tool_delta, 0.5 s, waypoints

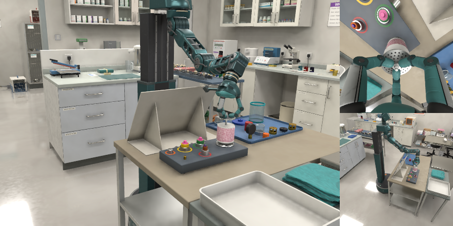R 243 348 1221, 0 100 0, 65 0 76, 13, tips 0 -15 136, 13 7 136, -13 8 136. Base. Camera 508, 0 26 97, 100 -1 0

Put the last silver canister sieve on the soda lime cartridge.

R500500530500500500487t500503498i496498498m504496497
